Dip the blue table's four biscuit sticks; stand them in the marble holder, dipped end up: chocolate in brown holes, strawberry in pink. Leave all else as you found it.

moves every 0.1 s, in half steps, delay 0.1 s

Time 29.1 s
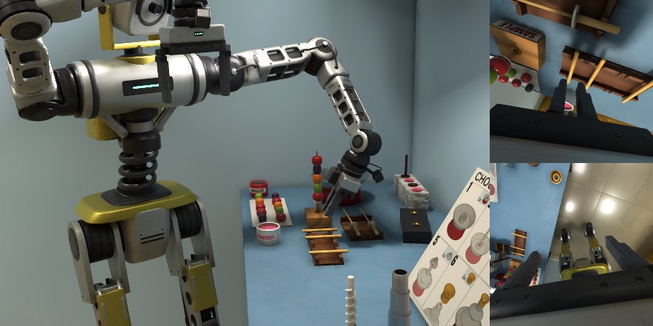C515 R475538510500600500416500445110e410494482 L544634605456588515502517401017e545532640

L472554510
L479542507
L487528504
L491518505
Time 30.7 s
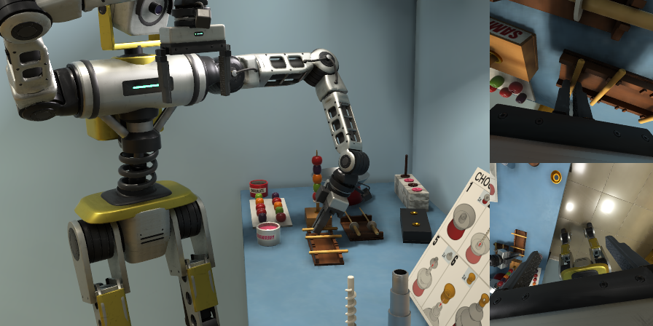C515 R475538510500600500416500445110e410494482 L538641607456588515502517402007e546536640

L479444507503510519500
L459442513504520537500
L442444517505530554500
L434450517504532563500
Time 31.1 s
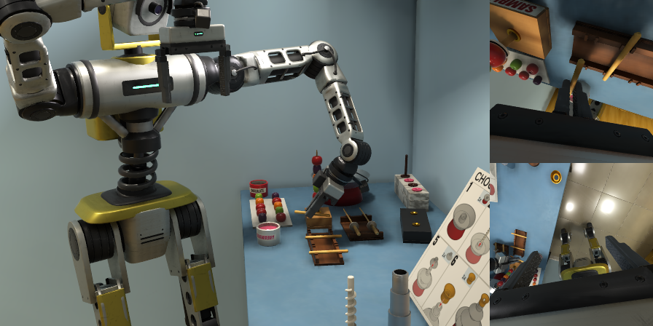C515 R475538510500600500416500445110e410494482 L530629609438575525483518403007e546534640

L434458517501530567500
L442468517500524563500
L453480514499518555500
L468492509498510538500
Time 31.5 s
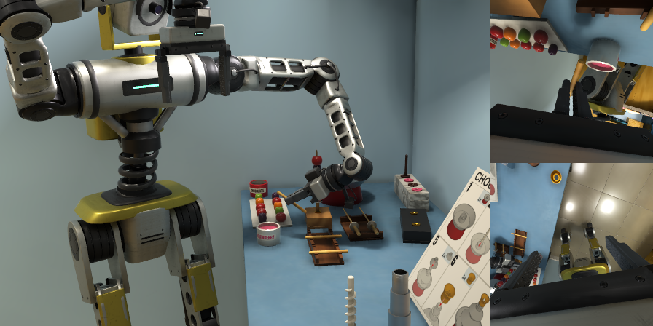C515 R475538510500600500416500445110e410494482 L518622613417541538460505408007e546546638

L481502505498504522500
L491504503500502510500
hold
hold
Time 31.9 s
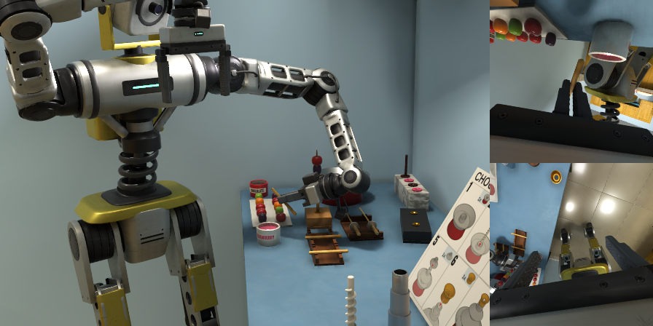C515 R475538510500600500416500445110e410494482 L515622613414532540458500409007e546551637

hold
L481502493
L462504486
L447506479
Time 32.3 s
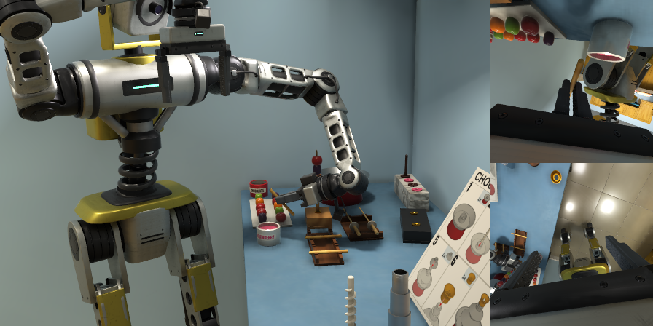C515 R475538510500600500416500445110e410494482 L511623612414533540458500409007e546551637

L439508478
L443514478500500498500
L456522483
L475532490
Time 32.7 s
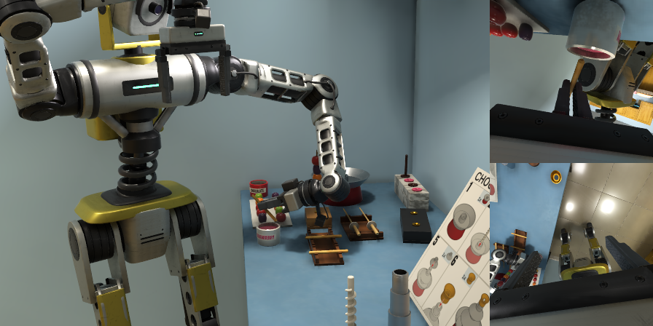C515 R475538510500600500416500445110e410494482 L500626608415533540458501409007e545556636

L490538496
L498534500
L500524500
L500512500
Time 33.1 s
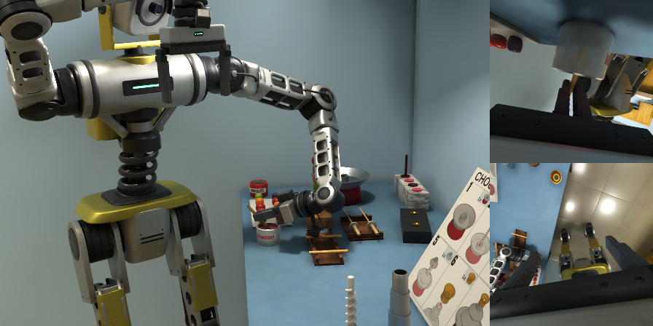C515 R475538510500600500416500445110e410494482 L498633607414533540458501409007e543562634

L500502500
L502492500
L502480500
L500470500
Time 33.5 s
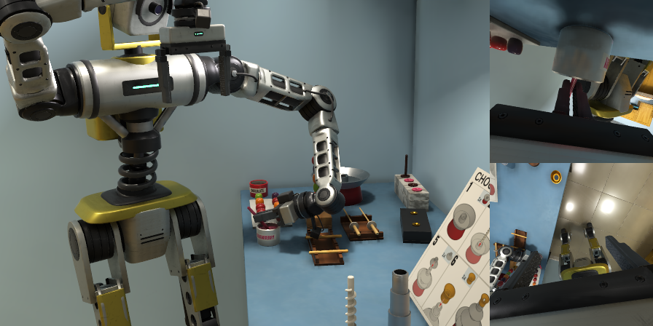C515 R475538510500600500416500445110e410494482 L498631607415533540458501409007e544561635

L500464500
L500466500
L500474500
hold
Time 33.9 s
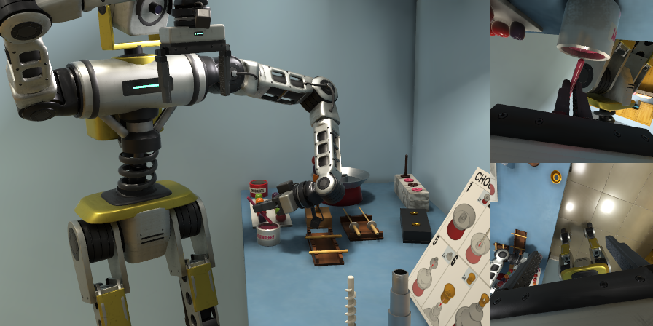C515 R475538510500600500416500445110e410494482 L498624607415533540458501409007e545555636

hold
L500500500
hold
hold
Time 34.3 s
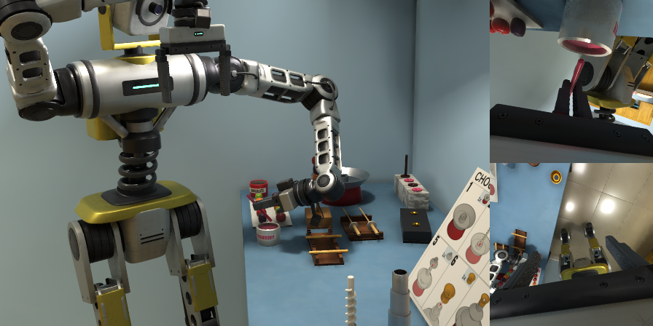C515 R475538510500600500416500445110e410494482 L498624607415533540458501409007e545555636

L506492499
L514482498500500498500
L537472498504502487500
L565462501511502473500
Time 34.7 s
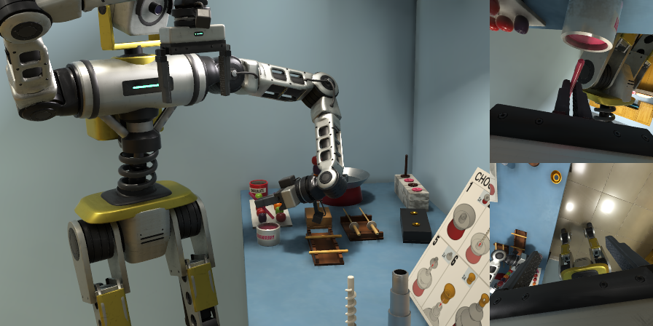C515 R475538510500600500416500445110e410494482 L502621607416536541457503410007e546551637

L591460503517502458500
L609464506521500447500
L620470510524500441500
L625476517525498437500
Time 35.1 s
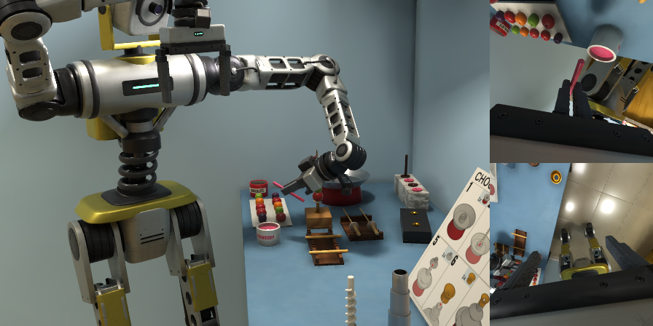C515 R475538510500600500416500445110e410494482 L525613608434558548464531412007e547539638

L626480523525496433500
L625484531525496433500
L624486537523494433500
L624488545522494431500
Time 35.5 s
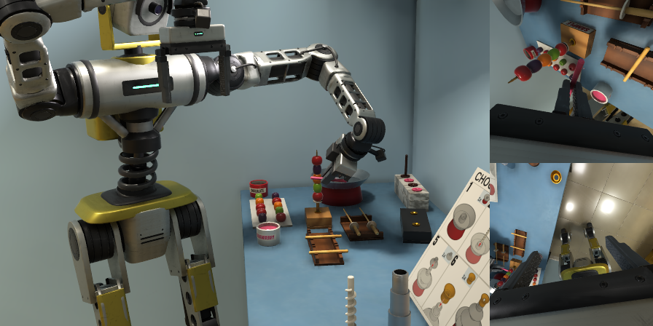C515 R475538510500600500416500445110e410494482 L552609614465574558490559420007e546532640

L621488553520492430500
L616490560517492432500
L612490567517490434500
L607490575515490434500
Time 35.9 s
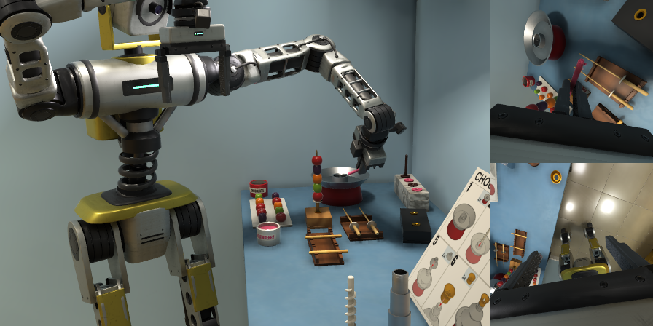C515 R475538510500600500416500445110e410494482 L577606627499574567528565429007e545527641

L602492582511490435500
L595494589508490439500e493482505
L588496594506490442500e493490507
L581500599503490446500
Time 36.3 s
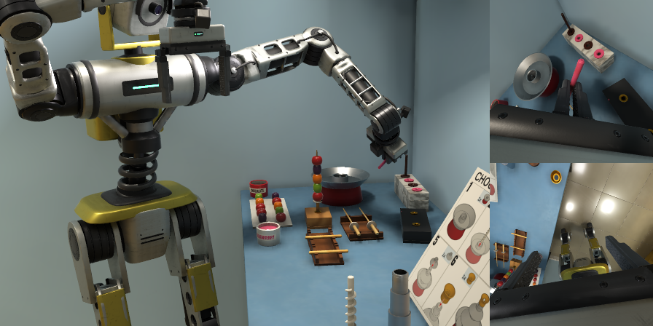C515 R475538510500600500416500445110e410495482 L598604645525564573561548437007e543523642

L572506601499492447500
L566512604496492449500
L558518603496494453500
L551528598495496457500
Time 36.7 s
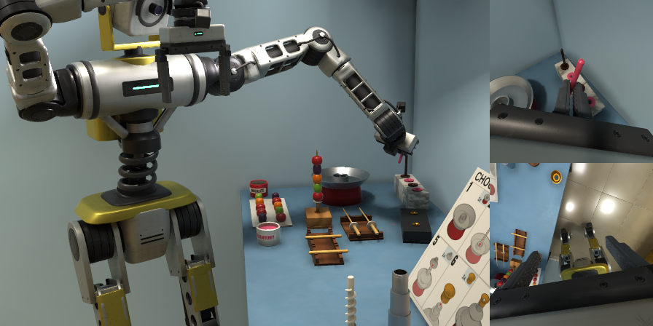C515 R475537510500600500416500445110e410495482 L613605667542552574579520441007e543524642

L537534581494496464500
L525536559494498473500
L514530537499500484500
L505522521
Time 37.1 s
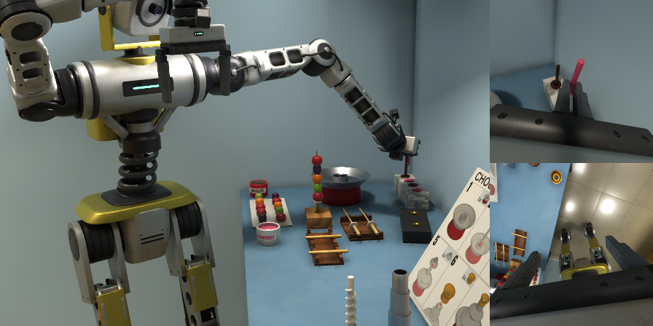C515 R475538510500600500416500445110e410495482 L620612681551544574582501443007e545533641

L500514510
L499506504500500500500
L500502500
hold
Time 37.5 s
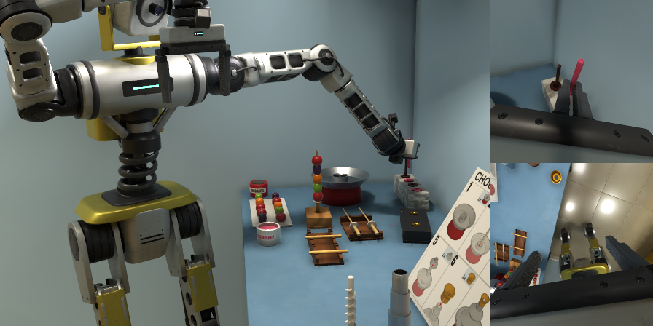C515 R475538510500600500416500445110e410495482 L620613681551544574582500443007e545534641

hold
L500508502
L503518505
L505528507
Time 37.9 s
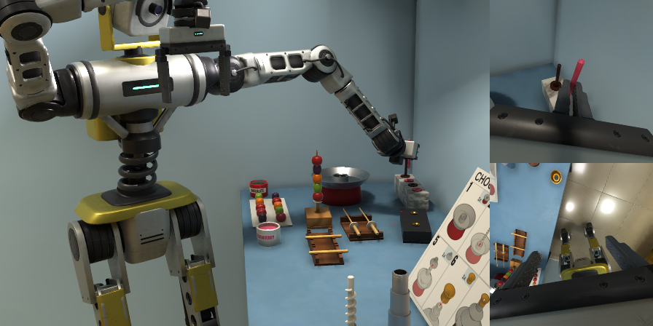C515 R475538510500600500416500445110e410495482 L620615682551544574582500443007e545536641

L505532509498500500500
L505528509
L503520509
L501518504
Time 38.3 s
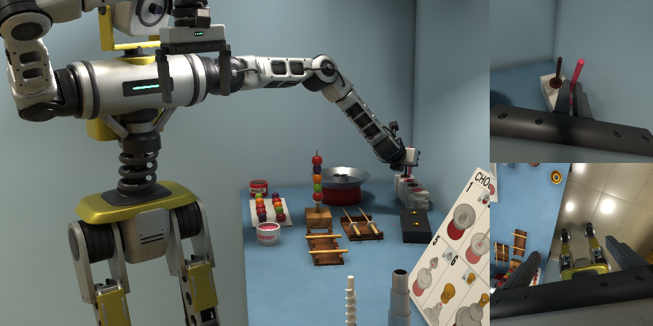C515 R475538510500600500416500445110e410495482 L621621684551544573582500443007e545542640

L500516500
L500520498
L500522500
L500526500
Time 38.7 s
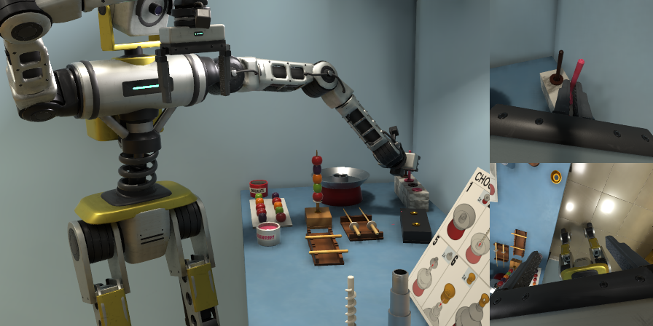C515 R475538510500600500416500445110e410495482 L621625684551544573582500443007e545547639

L500526500
L500522498500502500500
L500516500
L500510502
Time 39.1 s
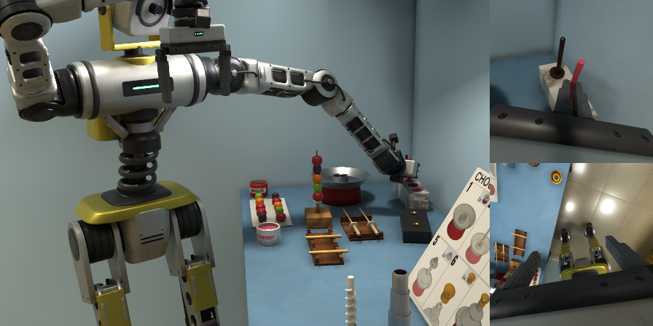C515 R475538510500600500416500445110e410495482 L621630684552544573582500442007e545552638

L500506500
hold
hold
L500500500500500500521
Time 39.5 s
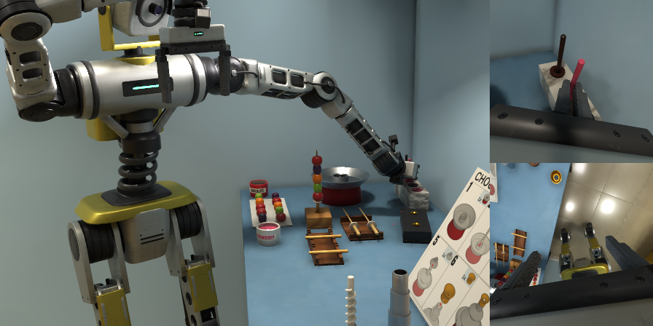C515 R475538510500600500416500445110e410495482 L621630684552544573582500442007e545552638

hold
L500500500
hold
L498498498
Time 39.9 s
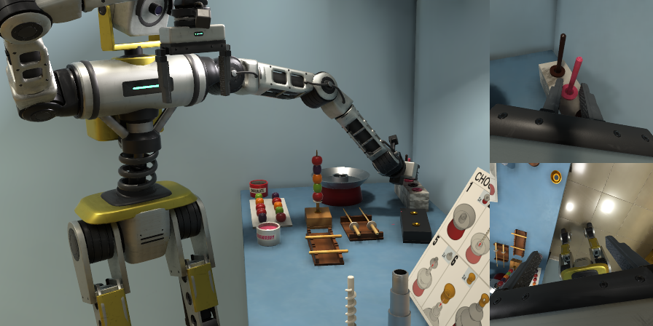C515 R475538510500600500416500445110e410495482 L621631684552544573582500442028e545552638

L495492491
L489484484
L479476470500500502500
L470470459497500508500
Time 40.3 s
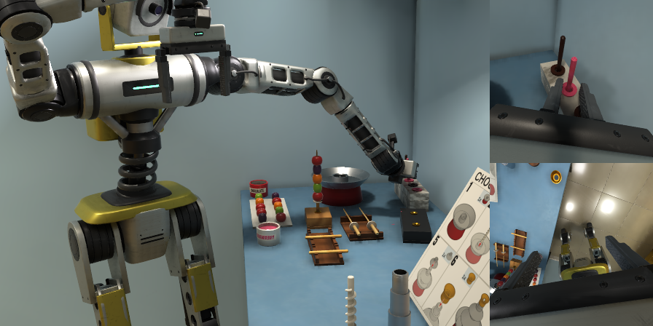C515 R475538510500600500416500445110e410495482 L618627680552544573581500442028e545546639

L455474442492504521500
L441482427489506539500
L428490411484510550500
L421496402480514558489
